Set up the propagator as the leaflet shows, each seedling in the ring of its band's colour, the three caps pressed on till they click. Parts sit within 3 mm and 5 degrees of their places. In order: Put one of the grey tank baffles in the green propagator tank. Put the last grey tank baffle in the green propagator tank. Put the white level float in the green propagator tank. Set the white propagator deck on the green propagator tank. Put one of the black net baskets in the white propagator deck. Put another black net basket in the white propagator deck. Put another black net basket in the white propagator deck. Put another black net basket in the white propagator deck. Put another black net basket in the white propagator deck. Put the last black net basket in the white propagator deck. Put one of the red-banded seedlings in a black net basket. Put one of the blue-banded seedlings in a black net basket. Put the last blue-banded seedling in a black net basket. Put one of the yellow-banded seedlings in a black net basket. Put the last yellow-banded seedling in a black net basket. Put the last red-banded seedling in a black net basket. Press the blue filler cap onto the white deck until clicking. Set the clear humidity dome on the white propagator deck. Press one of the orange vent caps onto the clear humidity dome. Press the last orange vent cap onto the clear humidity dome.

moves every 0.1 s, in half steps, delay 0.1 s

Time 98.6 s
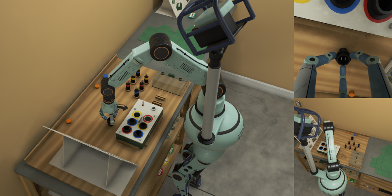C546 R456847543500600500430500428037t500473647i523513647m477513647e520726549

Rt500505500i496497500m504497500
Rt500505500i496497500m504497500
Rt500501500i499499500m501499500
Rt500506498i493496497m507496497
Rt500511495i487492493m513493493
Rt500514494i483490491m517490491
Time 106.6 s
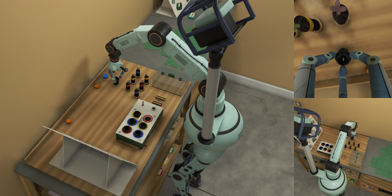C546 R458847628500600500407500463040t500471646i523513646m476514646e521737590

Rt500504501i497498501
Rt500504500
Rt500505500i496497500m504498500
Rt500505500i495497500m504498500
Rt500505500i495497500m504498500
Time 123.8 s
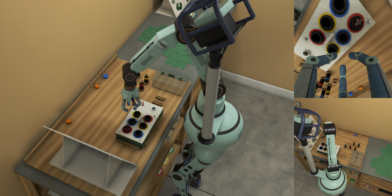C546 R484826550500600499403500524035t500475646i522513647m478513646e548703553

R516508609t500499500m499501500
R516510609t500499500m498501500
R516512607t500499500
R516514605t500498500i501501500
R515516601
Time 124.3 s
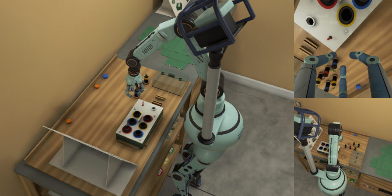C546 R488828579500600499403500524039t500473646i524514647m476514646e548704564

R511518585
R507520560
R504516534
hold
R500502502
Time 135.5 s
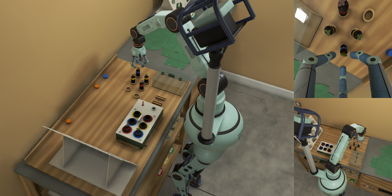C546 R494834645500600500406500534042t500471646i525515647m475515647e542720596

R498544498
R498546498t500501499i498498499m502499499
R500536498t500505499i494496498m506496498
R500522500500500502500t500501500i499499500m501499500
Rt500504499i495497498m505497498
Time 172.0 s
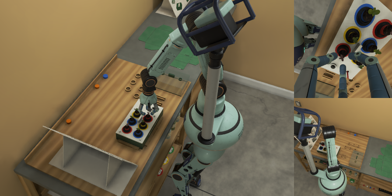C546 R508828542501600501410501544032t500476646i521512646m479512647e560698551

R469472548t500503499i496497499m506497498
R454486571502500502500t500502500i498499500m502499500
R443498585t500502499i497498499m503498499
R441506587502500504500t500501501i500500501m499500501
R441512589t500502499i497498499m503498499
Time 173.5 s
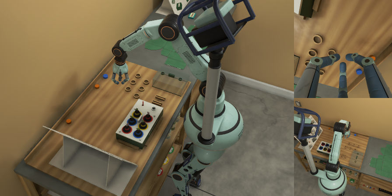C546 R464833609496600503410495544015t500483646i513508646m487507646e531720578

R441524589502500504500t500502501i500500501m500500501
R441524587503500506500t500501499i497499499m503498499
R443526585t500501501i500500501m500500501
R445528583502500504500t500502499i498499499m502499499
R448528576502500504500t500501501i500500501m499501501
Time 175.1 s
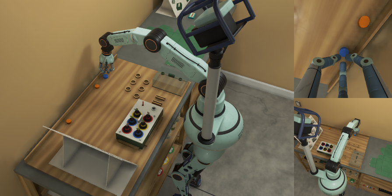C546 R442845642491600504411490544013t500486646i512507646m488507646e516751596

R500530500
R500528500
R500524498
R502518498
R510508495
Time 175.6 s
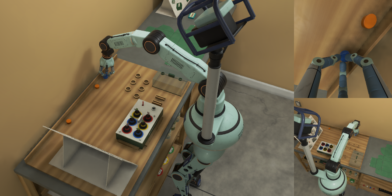C546 R442852642491600504411490544013t500486646i513507646m488507646e515754597

R517500492t500497500i503502500m497502500
R513496494500500498500m496502500
R502488500498500496500t500494500i507503500m493504500
R492486503497500492500t500491500i509505500m492505500
R490490505495500490500t500494500i505503500m495503500
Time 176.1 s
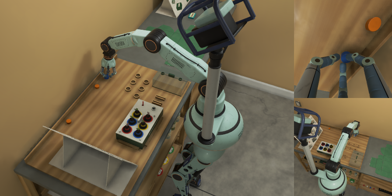C546 R444851641492600503411492544020t500482646i516509646m484509646e516752596

R490494505495500490500t500489500i509505500m491505500
R492494505497500492500t500492500
R496498500497500494500
hold
R500500500500500500500
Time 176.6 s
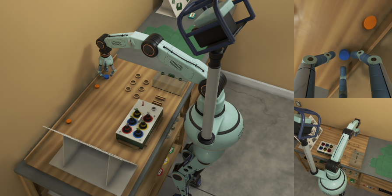C546 R443849642500600500410500544045t500469646i526515646m474515646e513761598

hold
hold
R496512502t500502499i497499499m503498499
R492524503t500510497i488493496m511493496
R494528501t500503499i497498499m503498499
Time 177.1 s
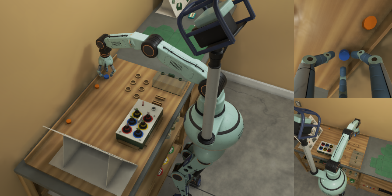C546 R442850642500600500410500544046t500469646i527515646m473516646e513762598

R498522500t500509497i489493496m511494496
R502514500t500500501i499500501m501500501
Rt500506499i492496498m508496498
R500502500t500494503i507505504m493504504
Rt500499501i500500501m499500501
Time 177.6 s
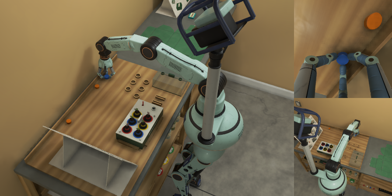C546 R442855642500600500410500544028t500476645i519511644m481511644e512765598

Rt500501500i497498500m502499500
Rt500506498i493496497m507496497
Rt500506498i493496497m507496497
Rt500507498i492496497m508495497
Rt500507498i492495497m509495497
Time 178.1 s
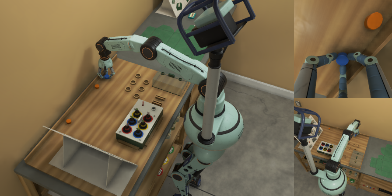C546 R442855642500600500410500544029t500476645i518511645m481511645e512765598

Rt500508497i491495496m510494496
R500498500t500509497i490494495m511494495
R502484500i488493494m511493494
R506468495500502500500t500510496m512492494
R521456476500506500500t500511495i486493493m513492493
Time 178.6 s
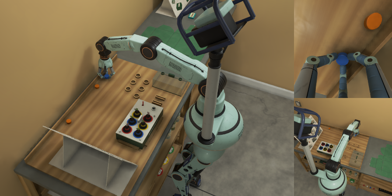C546 R442853642500600500410500544027t500477646i518510645m482511645e513762598

R539452455500512500500t500512495i486492493m514491493
R556454440500516500500t500513495i485492492m515491492
R565462429500520500500t500513494i484491491m516490491
R568470426500520498500t500514494i483490491m517489491
R570476426500520498500t500515493i482490490m518488490
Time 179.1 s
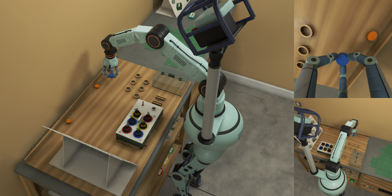C546 R453842629499600501416499555027t500477645i518510645m482511645e520738590

R568478424498520498500i481489489m519488489
R570480424498522498500t500516493i480489489m520488489
R570482426498522498500t500517492i480488488m521487488
R570482424498520498500t500518491i479488487m522486486
R568482424498520498500
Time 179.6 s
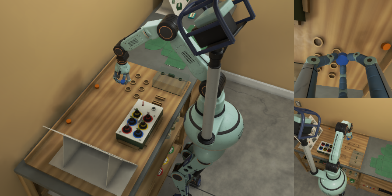C546 R474836607499600501430499571026t500477645i517510645m482511645e536715576

R568484424500522498500t500520490i477487486m523485485
R570484424500522498500i476487485m524485484
R570484424498520498500t500521489i475486484m525484483
R570484424498520498500
R568486426498522498500t500522488i474485482m527483481
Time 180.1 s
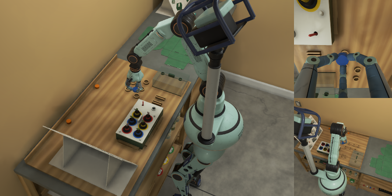C546 R492832587500600501444499583026t500477645i517510645m482511645e548705567

R568490424498522498500
R568494424498520498500t500524488i472484481m529482480
R566502426498520498500
R561510433500518498500
R543520453500512500500
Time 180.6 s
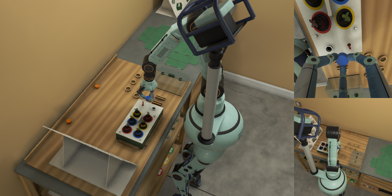C546 R510830567500600501462499592026t500478645i517510645m482511645e562698559

R523526473498508500500
R509518489
R502506498
hold
hold
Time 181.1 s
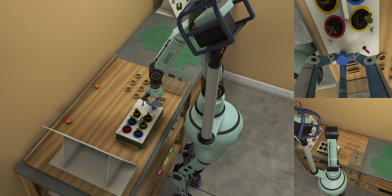C546 R517834560500600501468500595026t500478645i517510645m482511645e563697557

R498512500498500498500
R496526502
R496526502
R498518500
R502510500
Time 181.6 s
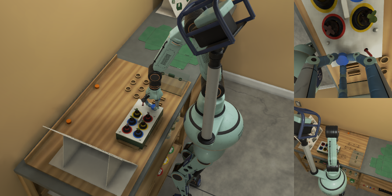C546 R516838560501600499468501595026t500478645i517510645m482511645e558699558

hold
R500500500
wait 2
R500506500t500524487i472485481m529481479
R500514500
R500516500
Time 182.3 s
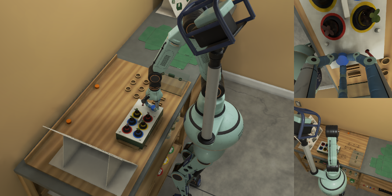C546 R516840560501600499468501595026t500478645i517510645m482511645e555700558

R500516500
R500516500
Rt500523488i472483480m529483480
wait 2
R500508500
R500502500t500518492i478487487m523487487
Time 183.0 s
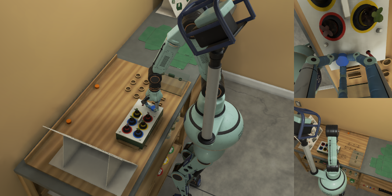C546 R516841560501600499468501595025t500478645i516510644m482511644e555700558

R502502500t500506498i492495497m508495497
Rt500499500i501500500m499500500
Rt500497500i502501500m498501500
R500504500t500497500i502501500m498501500
hold
hold
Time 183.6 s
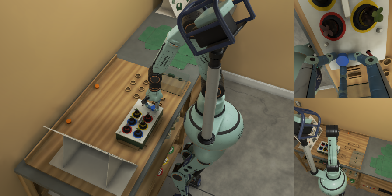C546 R516841560501600499468501595032t500475645i519511645m480512645e555700558

Rt500501500
R500498500
R500484500
R500470502
R507466511500504500500
R513470527500508500500t500499500i503502500m498501500
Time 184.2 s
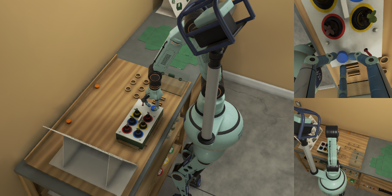C546 R517836561501600499469501595032t500475645i520512645m479512645e561698558

R522474552500516500500t500498501i504502501m497501501
R532476575502524498500
R540478590502530498500t500498501m498501501
R542482594502532500500t500500501
R545484596502532500500i501500501
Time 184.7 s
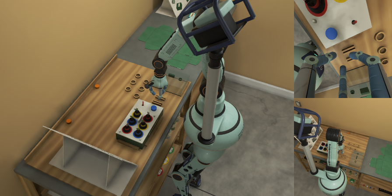C546 R525830578501600499488501599038t500473646i523513646m476514646e570696560

R545486598502532500500
R543486598502532500500i500500501m501500501
R543488598504532498500t500501500i499500500m499500501
R543490598504532498500i498499500m501499501
R543492598502532498500t500502499m501499499
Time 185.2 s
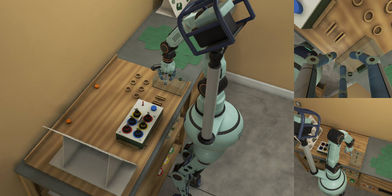C546 R537826605500600499518501598038t500474647i524514647m476514647e574695564

R541494596502532498500t500501500m502499500
R540498588504528498500
R529506567504522500500
R519510544502514500500m501500500
R508508521
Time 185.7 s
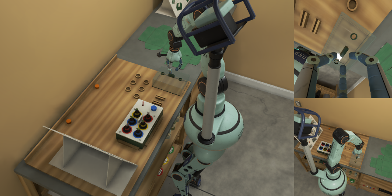C546 R547826627499600499543501590035t500475647i522513647m478513647e572698575

R503504508502502498500
hold
hold
R500512500
R498528498
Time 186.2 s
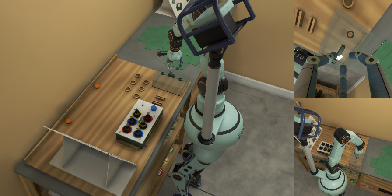C546 R547827628500600500544500590035t500475647i522513647m478513647e572698577

R498542498
R498546500500500502500
R500538500
R500526500
R500514498
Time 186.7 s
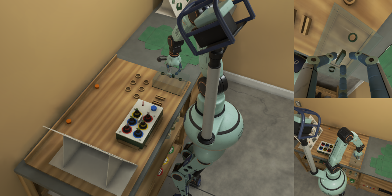C546 R547837628500600500544500590035t500475647i522513647m478513647e567702584

hold
hold
Rt500506500i495497500m505497500
hold
Rt500506500i495497500m505497500
Rt500506500i495497500m505497500
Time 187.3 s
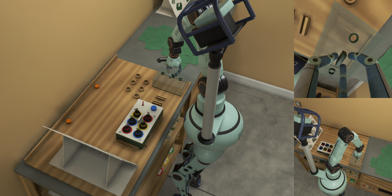C546 R547838628500600500544500590027t500479647i519511647m481511647e567702585

Rt500506500i495497500m505497500
Rt500500499i495497500m505497500
Ri499499499m506496499
Rm506496499
Rm506496499
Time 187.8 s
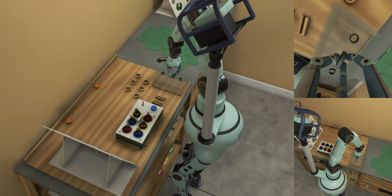C546 R547838628500600500544500590016t500481647i514508647m488507647e567702585

Ri499500500m501499499
Rt500507498i492496497m507495496
Rt500512495i486492493m512492492
Rt500515493i483490490m516489489
Ri489492492m513489490
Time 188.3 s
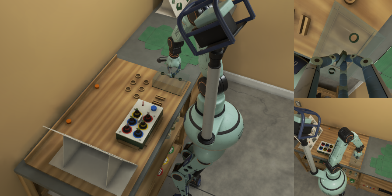C546 R547838628500600500544500590008t500482646i508506644m494506645e567702585

Rt500515493i491492494m512489491
Ri491491494
Ri492491494m511488492
R500496500
R500482500
R498464496500498500500
R490442481500490500500i492491494m510488492
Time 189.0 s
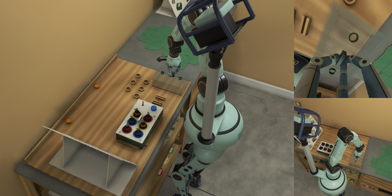C546 R547835628500600500544500590006t500482646i507505644m495505645e568702583

R480428460500482500500
R467432439500472500500m509487492
R458444426500466498500
R453456421498464498500
R453464419498462500500
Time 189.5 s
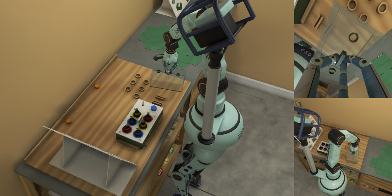C546 R537818611500600501518499598006t500482647i507505644m495505645e577695562

R455472418498460502500t500516492i493491494m508487492
R453474419498460500500
R453478419498462500500
R453480419498462500500i494491495
R453482419496460500500
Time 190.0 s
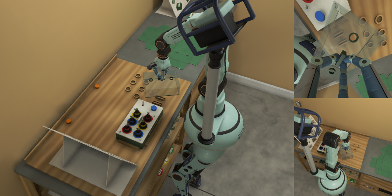C546 R526812591500600501486499599006t500482647i507505644m494504645e583693556

R453480419496460500500m507486492
R453480417498462500500
R453482419498462502500
R453484419498462502500i495491495m506486492
R453484419498462500500
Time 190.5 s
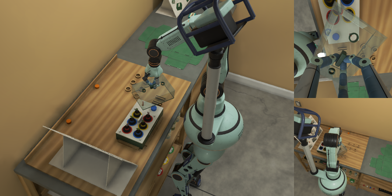C546 R514806569500600501451499587006t500482647i507504644m494504645e584693555

R453484419498460500500
R453486417496460500500t500515493i488493492m514491490
R453488417496462500500
R453492419498462500500
R453500421498462500500
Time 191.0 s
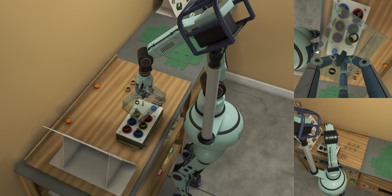C546 R500802545500600501421499561006t500482647i507505644m495505645e574695554

R455508424498464500500
R468518445498474500500
R480526466498484500500
R490518485
hold
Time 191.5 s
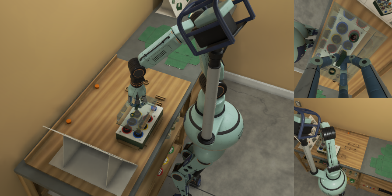C546 R493807533500600501410500544006t500482647i507505644m495505645e564697551

R500500500
hold
Rm513489490
R498504500498500496500
R498514502495502492500
